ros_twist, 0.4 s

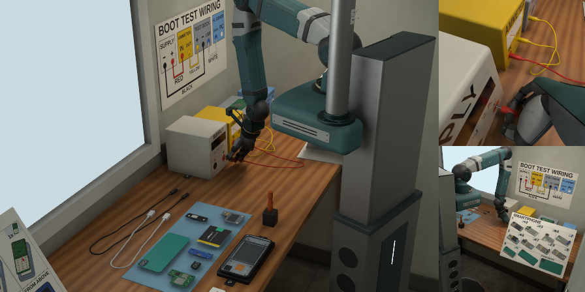R 454 32 848, 27 60 -75, 24 -80 -55, 0, tips 19 35 106, 20 55 108, 6 45 62. Base. Camera -764 1199 1755, 66 -61 -45, -69 -72 -4

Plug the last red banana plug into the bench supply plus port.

twist: {linear: {x: 0.021, y: 0.007, z: 0.001}, angular: {x: 0.00, y: 0.00, z: 0.01}}
gripper: {position: 0.000}
thumb: {thumb_x: 0.002, thumb_y: 0.007, thumb_z: -0.004}
index: {index_x: 0.001, index_y: -0.004, index_z: -0.003}
middle: {middle_x: 0.000, middle_y: 0.000, middle_z: 0.000}
cmd_vel: {linear: {x: 0.000, y: 0.000}, angular: {z: 0.000}}
